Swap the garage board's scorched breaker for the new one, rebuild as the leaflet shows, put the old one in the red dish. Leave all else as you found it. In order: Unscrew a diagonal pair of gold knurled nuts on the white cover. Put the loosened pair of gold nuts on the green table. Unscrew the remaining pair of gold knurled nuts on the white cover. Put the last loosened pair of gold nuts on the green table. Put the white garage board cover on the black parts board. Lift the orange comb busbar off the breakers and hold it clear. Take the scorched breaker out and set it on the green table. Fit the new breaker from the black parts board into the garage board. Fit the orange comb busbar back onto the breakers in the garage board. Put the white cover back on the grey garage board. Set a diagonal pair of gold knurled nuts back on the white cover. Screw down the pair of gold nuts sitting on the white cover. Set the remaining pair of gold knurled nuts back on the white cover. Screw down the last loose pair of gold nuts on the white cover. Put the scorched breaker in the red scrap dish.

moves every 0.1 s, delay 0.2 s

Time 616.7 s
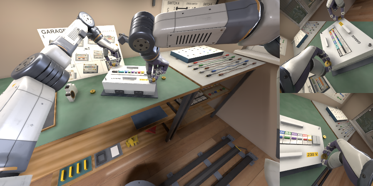C541 R514558346501600500563499578018t515530625i524563625m506563625r490542556l478542551e577502302 L459558388501600500400501497018t517470624i524437626m506438625r490457556l478458551e425534315 E498541

hold
R501500500500500500500 Lt498485496m500505498
hold
hold
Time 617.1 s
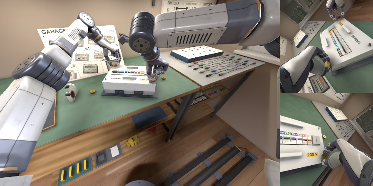C541 R514558346500600501563499578018t515530625i524563625m506563625r490542556l478542551e577502301 L459558388501600500400501497018t517470624i524437626m506438625r490457556l478458551e426534315 E498541

hold
R501500500499496501500t500513496i499496498m500496498r500501500 L501500500500496501500t499487496i499505498m500504498
R501500501499491501500t500505499i500498500m500498500 L501500500500491501500t499495499i500502500m500502500
R501500501499480501500t500499500i500501500m500501500r500499500 L501500500500480501500t500501500i500499500m500499500
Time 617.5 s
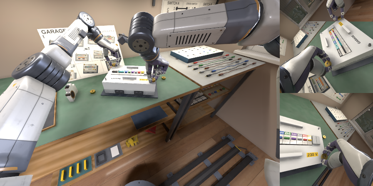C541 R514558346501600501562499578018t515530625i524563625m506563625r490542556l478542551e577502302 L459558388501600500400501495018t516471625i524438625m506438625r490457556l478458551e424535315 E498541

R501500500499469500500t500497500i500503500m500503500r500499500 L501500500500470501500t501503500i500497500m500497500
R501501500499463500500t499496500i500505500m500505500e535514494 L500500499500464500500t501504500i500495500m500495500
R500501500499455501500i500504500m500504500 L500500499500457500500m500496500
R500500500500449501500i500501500m500502500e544526491 L500500500500450500500t500501500i500497500r500501501l500500501e468492482
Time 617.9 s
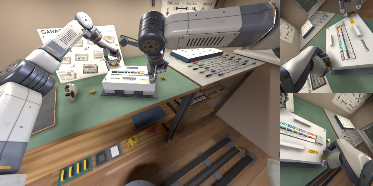C541 R514558346501600500529500596025t516526625i524566625m506566625r490541556l478542551e587506300 L459558388500600500409500459025t516474625i524435625m506435625r490457556l478458551e408539311 E498541

R500500499500447501500r500499502l500499501 L501500500500447500500r500502504l501502503
R500500499500447501500r500499506l501498506 L501500499500448499500t499499500r500501503l500501503
R500500500500447501500t500501499r500499505l500499504 L501500500500448499500r500501506l501502505
R500500501500448501500i500501500l500499503e517530502 L500500501500448500500r500501505l500501503e514478501
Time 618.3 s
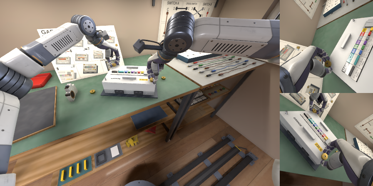C541 R513558346501600500458501591028t515525625i524567625m506568625r490541558l478540552e602517298 L459558388499600500458499409028t516475625i524432625m506432626r490459559l478460554e399534305 E498541

R500500501500448501500r500500502l500500502 L501500501500448500500r500500504l500500503
R500500501500448501500r500500502 L500499500500448500500r500500502l500500502
R500500501500448500500 L500500500500447500500r500500502e540485512
R500501501500447500500r500500502l500500502 L500500501500446500500
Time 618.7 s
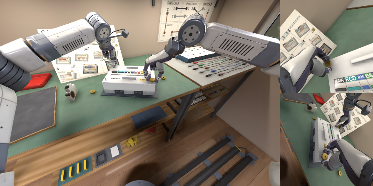C541 R514558346501600500412500547027t516526624i524568625m506568625r490540562l478540556e606526299 L459558388500600500522500402028t515475625i524432625m506432626r490459564l478460557e404528306 E498541

R500500500500446500500r500500502e469514525 L500500500500446500500l500500501
R500500500500445500500r500500502 L501500499499446500500r500501501
R499500500500461500500r500500502l501500501 L501501499499461500500
R499501500499482500500l501499501 L501501499499481500500
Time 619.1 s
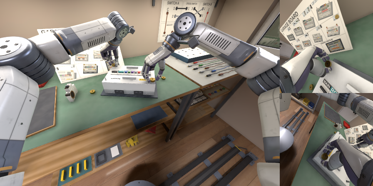C541 R514558346500600501407500464027t516526624i524568625m506568625r490540565l478540558e594536310 L458558388500600501588500452028t515475625i524432625m506432626r490459565l478461559e428524313 E498541

hold
hold
R500500500501500500500
hold
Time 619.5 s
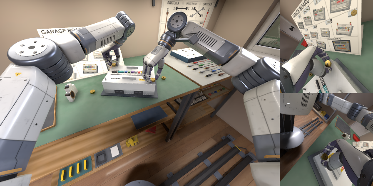C541 R514558346500600500414500450027t516526624i524568625m506568625r490540566l479539559e590537313 L459558388500600501595500468028t515475625i524432625m506432626r490460566l478460559e434525314 E498541

hold
R500500500500501500500t499504500i500496500m500495500 Lt500493500i500505500m501505500
L500500500500501500500
R500500500500502500500t500504500i500496500m500495500 L500500500500503500500i500506500m500506500
R500500500500505500500t500499500i500496500m500499500 L500500500500505500500t500498499i500501499m500502499
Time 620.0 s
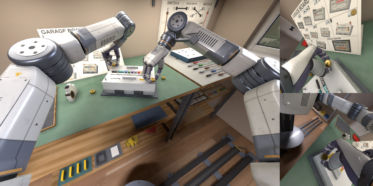C541 R514558346500600500413500450026t515526624i524567625m506567625r490540566l479539559e591537312 L459558388500600500595500467026t515474625i524433626m506433626r490460566l478460559e434525314 E498541

R500500500500511500500i500496500e510496494 L500500500500511500500t501492498i499503499m500504498r500500499l501500500
R500500500500520500500t500501500i499500500 L500500500500520500500t501486496i499505498m500505497r500500497l501500498e478495496
R501500500500536500500t501506499i499499500m500497499r500500499 L500500500500536500500t501484495i499507498m499507497
R501500500500550500500t501511498i499497499m500494498r500500497l500500498 L500500500500550500500r500500497l501500497
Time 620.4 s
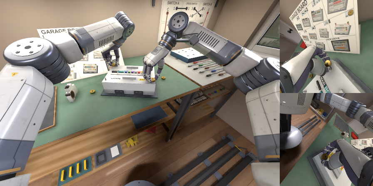C541 R513558346500600500408500460022t515527624i524563625m506564626r490540566l479539559e594536310 L459558388500600500590500456019t516470625i524436625m506436625r490460566l479460559e428524313 E498541

R500500500500555500500t501513497i499494498m500493497l501500497e530481474 L500500500500555500500r500500497e447505485
R500500500500554500500t501512497i499492498m499491497r500500497 L500500500500554500500i499507498r500500497l500500498
R500500500501553501500i499493498r500500497l501501497 L500500500500552499500r500500497l500500498
R500500500501553501500e502470485 L500500501500552499500
